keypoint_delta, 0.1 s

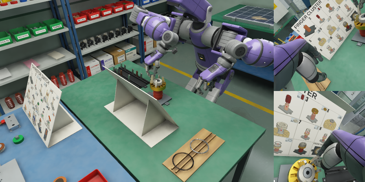R 42 615 1016, -1 100 0, -98 -1 -18, 2, tips 15 35 124, 16 59 125, 6 45 64, -10 42 56. L 282 590 807, 0 100 0, 97 1 26, 33, tips 15 -22 124, 24 -71 125, 6 -71 125, -10 -40 66. Base. Camera 794, -4 58 81, 100 7 0

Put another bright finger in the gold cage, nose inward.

R500504500496500499504500501t501511497i501490497m500500500r500500500 L500500500505500501496500499t500500500i500500500m500500500r500500500 B500500500
